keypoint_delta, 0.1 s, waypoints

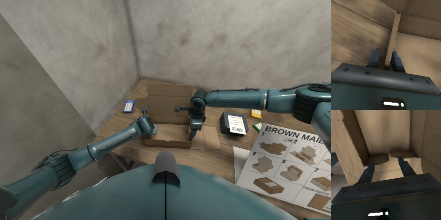R 132 544 357, -2 100 -1, 2 1 100, 67. L -109 601 387, -14 88 46, 98 18 -5, 33. Base. Head 0 48. Camera 631, 0 74 67, 100 0 0

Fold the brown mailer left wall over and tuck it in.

R501509502501499493502502502 L500503501495498501504500500 B500499501 E499500
